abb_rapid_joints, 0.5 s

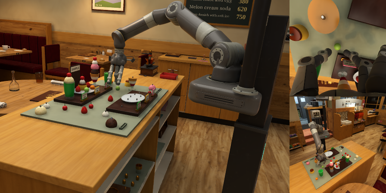R joints 27 59 30 65 -49 74 -132, 745 -139 77, 0 0 -100, -41 91 0, 36, tips 0 -31 176, 30 125 157, 0 28 178, -30 125 157. Torso joints 785. Base. Camera -181 1108 444, 48 -83 -29, -85 -52 7
MoveAbsJ [27.1,58.6,29.7,65.3,-48.9,73.9,-131.5], vmax, fine, tool0;
g_MoveTo 36.3;
Set_thumb [0.0,-31.1,175.5];
Set_index [30.3,124.7,157.0];
Set_middle [0.0,28.4,177.6];
Set_ring [-30.3,124.6,157.1];
Set_torso [784.9];
Set_base [0.0,0.0,0.0];

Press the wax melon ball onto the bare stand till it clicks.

MoveAbsJ [26.9,60.8,29.1,65.8,-48.8,70.8,-129.9], vmax, fine, tool0;
g_MoveTo 36.4;
Set_thumb [0.0,-31.3,175.4];
Set_index [30.3,124.7,157.1];
Set_middle [0.0,28.5,177.6];
Set_ring [-30.3,124.0,156.8];
Set_base [0.1,0.0,0.0];
